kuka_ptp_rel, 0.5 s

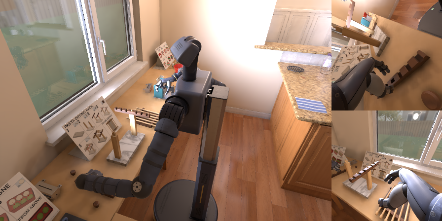R joints -47 42 53 132 105 -61 -6, 322 -330 322, 10 60 -79, 96 15 24, 53, tips 15 12 124, 24 81 125, 6 81 126, -10 40 66, -21 39 60. L joints 8 50 -14 77 94 -66 -114, 475 388 58, 38 -1 -93, 4 100 0, 37, tips 15 -21 124, 24 -73 126, 6 -73 126, -10 -40 66, -22 -39 59. Torso joints 811. Base. Camera -146 929 1059, 27 -78 -56, -94 -33 0

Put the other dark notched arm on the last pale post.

R: PTP_REL {A1 -0.04, A2 -0.09, A3 0.07, A4 0.04, A5 0.04, A6 -0.04, A7 -0.06}
R: GRIP(53.5)
L: PTP_REL {A1 3.71, A2 -4.35, A3 -1.99, A4 -8.53, A5 -1.36, A6 0.17, A7 -5.42}
L: GRIP(37.4)
